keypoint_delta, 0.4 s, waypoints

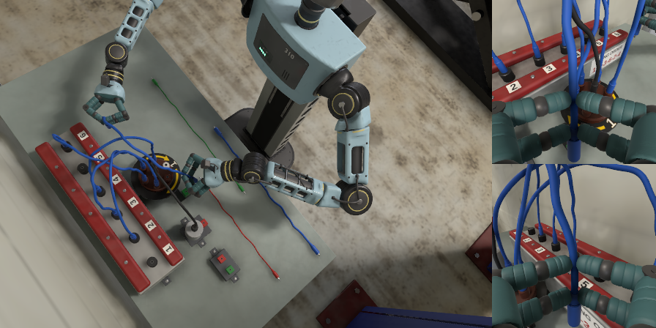R -237 1042 452, -7 17 -98, -100 0 8, 3, tips 18 -9 109, 19 10 109, -19 10 109, -19 -10 108. L -3 1055 314, -87 50 -1, -1 0 100, 3, tips 19 9 109, 19 -10 109, -19 -10 108, -19 10 109. Base. Camera 1263, 16 93 32, 98 -17 0

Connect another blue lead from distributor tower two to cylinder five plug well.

R499516394370465534386465551t500509493i500486489m500487490r500513490 L463549553475407430485407440t500491493i500514489m500513490r500487490 B500500500
